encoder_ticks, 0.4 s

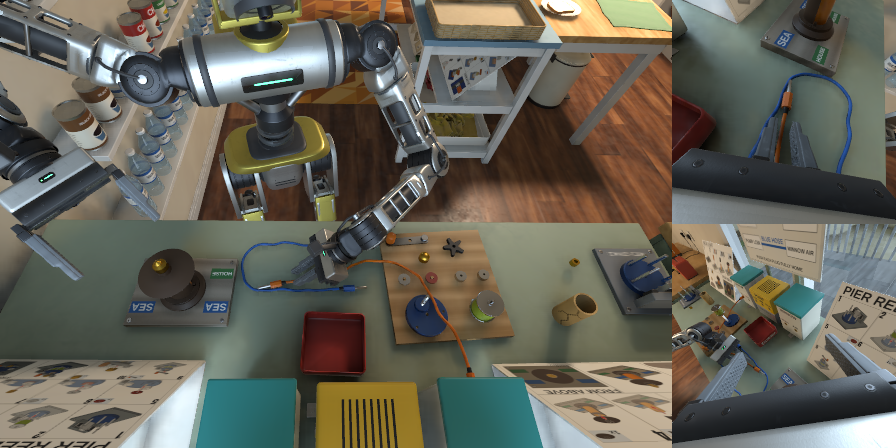R joints 35 124 -28 134 140 -27 153, 382 -282 328, 67 47 -57, 57 -82 0, 110. L joints 34 27 -54 104 -108 65 -41, 373 -36 28, -5 -72 -69, -100 7 0, 18. Torso joints 456. Base. Camera 691 -63 742, -51 18 -84, 29 96 3
2451,3459,1729,3569,3640,1737,3792,110,2431,2351,1434,3233,820,2793,1577,18,456,0,0,2048

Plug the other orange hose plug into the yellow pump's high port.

2448,3458,1731,3568,3639,1738,3793,110,2422,2348,1428,3216,817,2779,1560,56,456,0,0,2048
